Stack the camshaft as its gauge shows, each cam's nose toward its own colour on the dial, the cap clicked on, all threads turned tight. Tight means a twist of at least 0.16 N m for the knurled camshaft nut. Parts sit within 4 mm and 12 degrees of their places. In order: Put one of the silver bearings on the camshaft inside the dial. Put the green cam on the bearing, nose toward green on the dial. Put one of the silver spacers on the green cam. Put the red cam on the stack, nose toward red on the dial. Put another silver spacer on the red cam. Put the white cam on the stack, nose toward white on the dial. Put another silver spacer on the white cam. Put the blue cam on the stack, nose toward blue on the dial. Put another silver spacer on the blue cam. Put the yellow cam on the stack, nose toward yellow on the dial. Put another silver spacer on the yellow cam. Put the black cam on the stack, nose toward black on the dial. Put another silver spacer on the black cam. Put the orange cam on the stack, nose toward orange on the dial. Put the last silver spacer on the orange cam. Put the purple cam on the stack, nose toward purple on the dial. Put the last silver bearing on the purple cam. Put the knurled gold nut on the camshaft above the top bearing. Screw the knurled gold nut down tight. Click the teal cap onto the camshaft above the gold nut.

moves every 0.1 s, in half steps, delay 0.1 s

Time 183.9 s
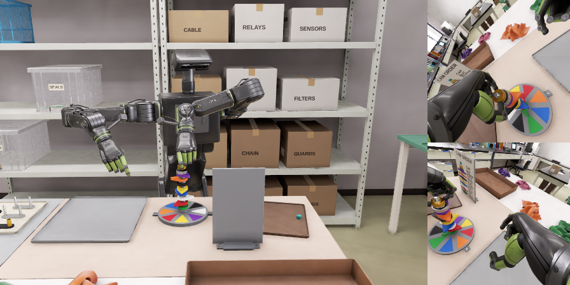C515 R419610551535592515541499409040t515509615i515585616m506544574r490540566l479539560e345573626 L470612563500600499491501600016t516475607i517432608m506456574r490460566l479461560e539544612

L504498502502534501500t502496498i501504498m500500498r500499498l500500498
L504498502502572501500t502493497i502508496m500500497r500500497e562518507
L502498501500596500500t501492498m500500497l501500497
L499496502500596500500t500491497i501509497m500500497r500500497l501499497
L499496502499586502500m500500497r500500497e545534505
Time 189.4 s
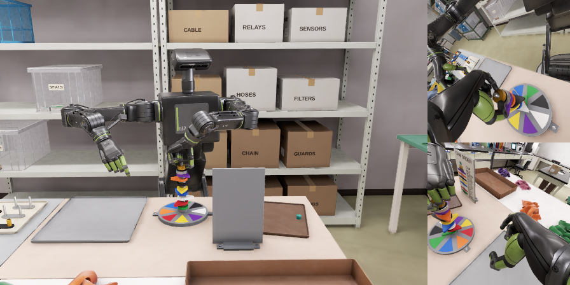C515 R419610551535592515541499409040t515509615i515585616m506544574r490540566l479539560e345573626 L469613563498600501584502446016t519475606i517431608m506456564r490459557l478459552e533572605

L501498503501466498500
L504498502501428498500e579492516
L505498503498404499500m500501503r500500502l501500502
L504496505498400499500t499499500i499499500m500500506r500500504l501501503e585460528
L502496505499406502500m500500506r500501504l501501505e560436529
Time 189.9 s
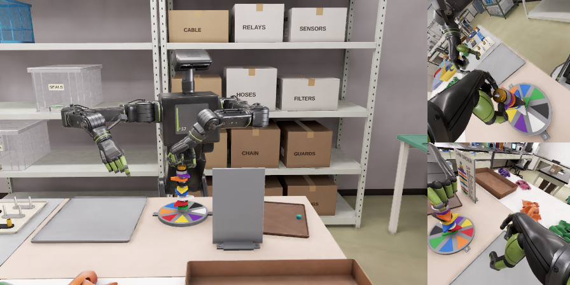C515 R419610551535592515541499409040t515509615i515585616m506544574r490540566l479539560e345574626 L470613562500600500600500507020t517478606i517429608m506457567r490460560l479461554e551568609

L501498503499414502500m500500506r500502503
L501498503499422502500m500500504r500501503l500500503
L501498503499426502500m500500503
L503498504502428501500l500500502
L503498504502428501500r500499502e474460502
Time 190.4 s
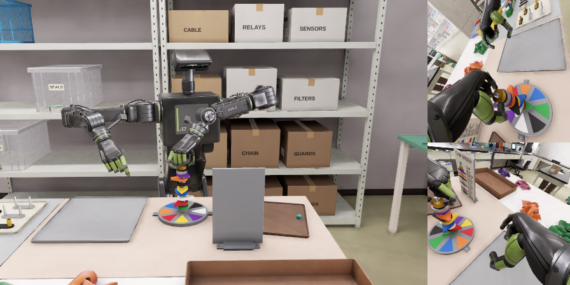C515 R419610551535592515541499409040t515509615i515585616m506544574r490540566l479539560e345574626 L470613562500600499570501571020t517478606i517428608m506457574r490461564l479461559e553549615

L501496503500426500500e476498490
L501496503499416502500e462508483
L502498501500400500500
L501496503498406499500t501495500i501505500
L500496504498428499500
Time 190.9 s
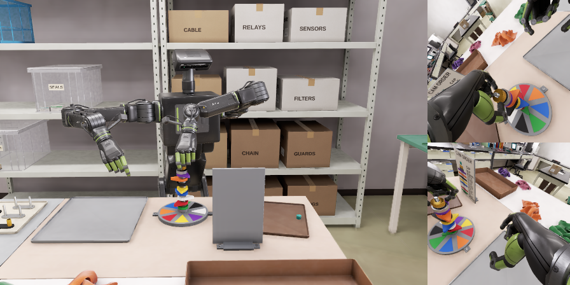C515 R419610551535592515541499409040t515509615i515585616m506544574r490540566l479539560e345573626 L470612562500600500506500600020t517477606i517429608m506457574r490460565l479461560e545547612

hold
L504498502500510500500t500500499i500501499
L504498502500550500500t500496498i500505497m500500498r500499498l500499498e539506507
L502500501502586501500t500492497i501508496m500500497r500500497l501500497
L502498501500598500500m500500497l501499497e568524513
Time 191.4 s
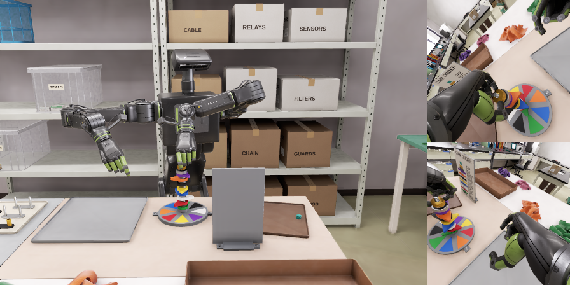C515 R419610551535592515541499409040t515509615i515585616m506544574r490540566l479539560e345573626 L470612563500600499508501600015t517475606i517432607m506456573r490459564l479461559e542546612

L502496501499590502500t500491497i501509497m500500497r500500497l501499497e553520511
L499498502499580502500m500500497r500500497
L499498502499578502500m500500497l500500498
L501498503499576502500t500492498i501508498m500500497r499500497l500500498e515550492
L501498503500574500500t500493498i501507498m500500497l500500498
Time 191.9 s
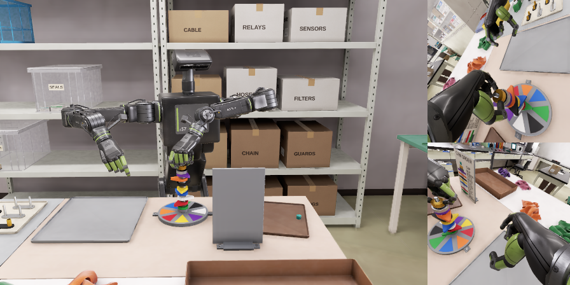C515 R419610551535592515541499409040t515509615i515585616m506544574r490540566l479539560e345574626 L470613562500600500577501564015t517474606i517432607m506456568r491460560l479460555e555555613

L499498502500578500500i501508497m500500497r500499497l500499498
L499498502500586500500t501491497i502509497m500500497r500499498l500499498e468560479
L501498503499592502500t500492497i501508497
L501500503500600500500t500491497m500499498r500499499l500499498
L501500503500602500500t500494498i501506498m500499499l500499499
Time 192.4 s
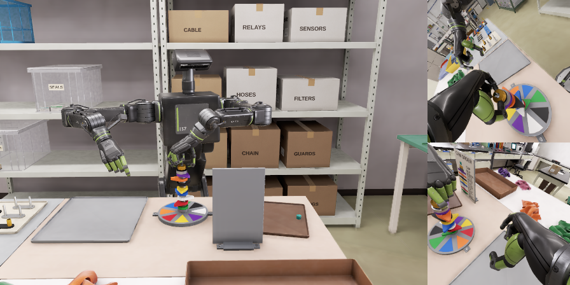C515 R419610551535592515541499409040t515509615i515585616m506544574r490540566l479539560e345573626 L470613563499600501598501482015t517474606i517432608m506456564r490459557l478459552e545571607

L501498503499582502500t500498499i500502499m500500501l500500501e404504482
L500498504497550501500t500501500i500499500r500501501
L501498503498506499500t499504500i500497500l500501501
L501498503499466497500t499503501i500497500
L504500502497428496500t499502500e579490514
